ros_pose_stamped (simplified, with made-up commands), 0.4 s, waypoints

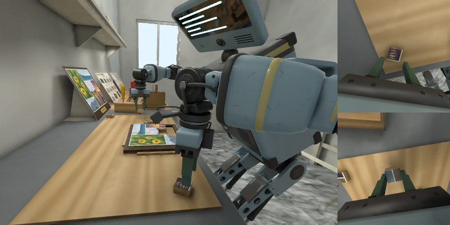R 524 -311 69, 0 0 -100, -100 -7 0, 38. L 385 340 62, 0 0 -100, -48 -88 0, 51. Base. Camera 488 651 291, -15 -96 -25, -99 14 4
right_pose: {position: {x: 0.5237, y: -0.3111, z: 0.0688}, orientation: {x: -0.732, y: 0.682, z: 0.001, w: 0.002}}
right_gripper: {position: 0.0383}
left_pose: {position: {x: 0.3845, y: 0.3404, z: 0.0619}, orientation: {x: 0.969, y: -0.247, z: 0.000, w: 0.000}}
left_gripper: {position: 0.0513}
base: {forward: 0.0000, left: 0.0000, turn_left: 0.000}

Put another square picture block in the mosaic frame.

right_pose: {position: {x: 0.4782, y: -0.2102, z: 0.0755}, orientation: {x: -0.862, y: 0.507, z: 0.003, w: 0.005}}
right_gripper: {position: 0.0305}
left_pose: {position: {x: 0.3845, y: 0.3406, z: 0.0618}, orientation: {x: 0.969, y: -0.247, z: 0.000, w: 0.000}}
